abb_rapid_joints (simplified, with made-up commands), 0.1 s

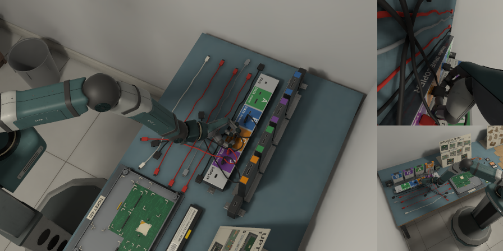R joints 49 79 79 -44 -66, 505 -555 46, -1 -84 -55, 100 -4 5, 8, tips 14 30 107, 18 62 107, 7 45 63. Torso joints 769. Base. Camera -74 -805 1431, 35 28 -89, 50 -87 -7
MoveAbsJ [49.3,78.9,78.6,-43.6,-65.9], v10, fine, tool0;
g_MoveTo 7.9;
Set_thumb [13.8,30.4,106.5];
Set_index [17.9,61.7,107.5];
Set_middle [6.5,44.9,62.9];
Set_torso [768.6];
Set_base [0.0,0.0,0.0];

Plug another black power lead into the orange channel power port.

MoveAbsJ [49.3,80.3,77.4,-43.9,-65.8], v60, fine, tool0;
g_MoveTo 0.0;
Set_thumb [20.8,56.9,90.0];
Set_index [23.9,36.7,91.0];
Set_middle [6.5,44.9,62.8];
